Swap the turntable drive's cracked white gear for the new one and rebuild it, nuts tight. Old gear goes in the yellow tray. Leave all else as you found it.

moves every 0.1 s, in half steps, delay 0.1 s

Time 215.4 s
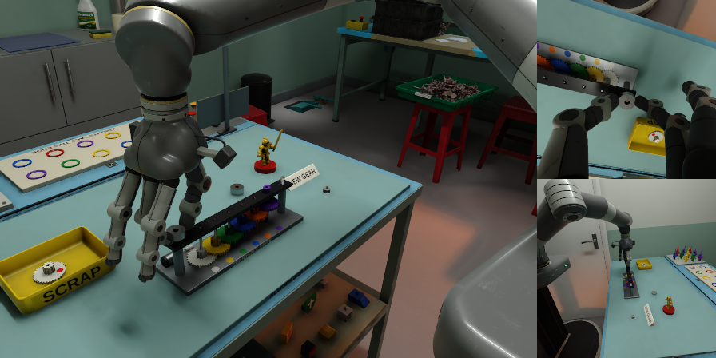C529 R466594384500600500442500419024t500476675i530594676m500523678r470595676e558502413

R499500502500596500500e501506503
R499500502500596500500
R502500501500598500500e501506503
R502500501500598500500
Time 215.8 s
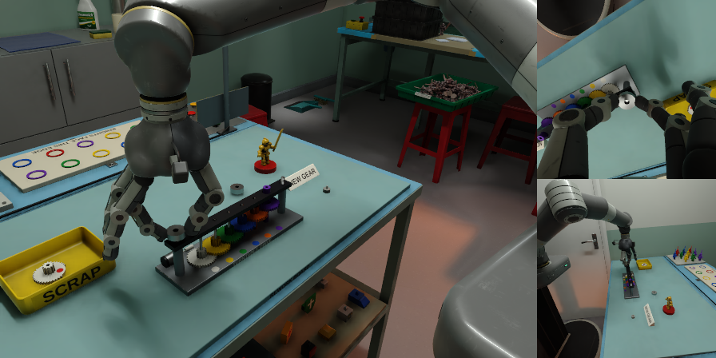C529 R466594384500600500402500479023t500476675i530594676m500523678r470595676e558503413

R501500503500598500500e501506503
R501500503500598500500
R502500501500598500500e501506503
R502500501500596500500
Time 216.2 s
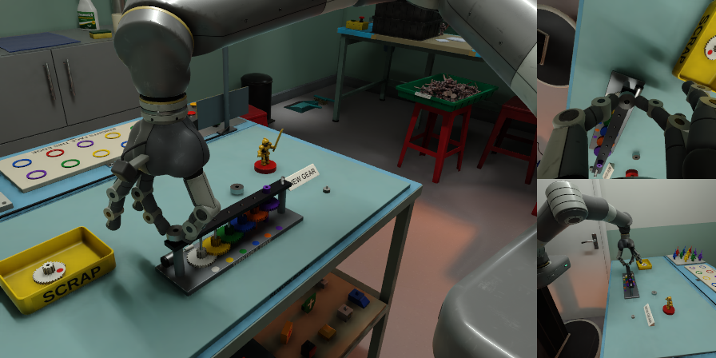C529 R466594384500600500414500551023t500476675i530594676m500523678r470595676e558504414

R501500503498596499500e500508504
R501500503498598499500
R502500501500598500500e502506504
R502500501500598500500
